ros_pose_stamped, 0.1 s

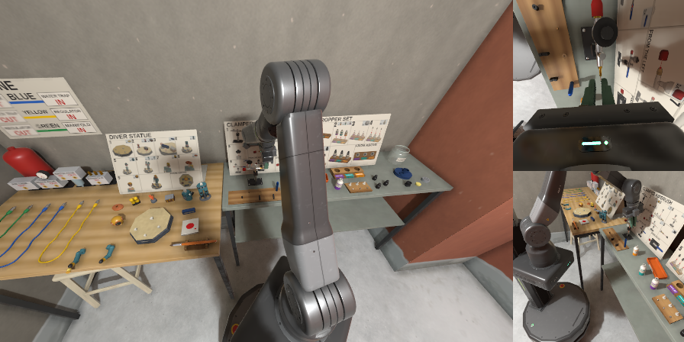R 451 401 126, 16 8 -98, 70 69 17, 10. Base. Head 36 42. Camera -101 51 681, 59 44 -67, 59 -80 0
pose: {position: {x: 0.4508, y: 0.4007, z: 0.1263}, orientation: {x: 0.389, y: 0.917, z: 0.070, w: 0.058}}
gripper: {position: 0.0102}
base: {forward: 0.0000, left: 0.0000, turn_left: 0.000}
head: {pan: 0.636, tilt: 0.738}

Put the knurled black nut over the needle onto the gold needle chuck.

pose: {position: {x: 0.4173, y: 0.4075, z: 0.1275}, orientation: {x: 0.360, y: 0.924, z: 0.035, w: 0.125}}
gripper: {position: 0.0142}
base: {forward: 0.0000, left: 0.0000, turn_left: 0.001}
